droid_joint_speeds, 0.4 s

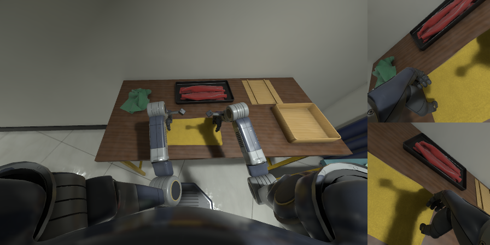R joints 46 22 -57 98 15 -84 16, 475 -189 54, -21 5 -98, 98 1 -21, 46, tips 15 16 124, 21 77 126, 4 77 126, -13 78 122, -28 80 109. L joints -64 32 66 92 -25 -80 -6, 483 83 53, -22 -5 -98, -98 0 22, 46, tips 15 -16 124, 21 -77 126, 4 -77 125, -13 -78 122, -28 -80 110. Torso joints 646. Base. Head 0 57. Camera 103 -1 674, 54 0 -84, 0 -100 0

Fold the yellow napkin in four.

[-0.04, -0.04, -0.01, -0.14, -0.05, 0.15, 0.02, 0.52, 0.000, 0.000, 0.000, 0.000, 0.000, 0.000, 0.000, 0.000, 0.000, 0.000, 0.000, 0.000, 0.000, 0.000, 0.000, 0.01, -0.04, 0.00, -0.15, 0.03, 0.15, 0.06, 0.52, 0.000, 0.000, 0.000, 0.000, 0.000, 0.000, 0.000, 0.000, 0.000, 0.000, 0.000, 0.000, 0.000, 0.000, 0.000, 0.000, 0.000, 0.000, 0.000, 0.00, 0.00]
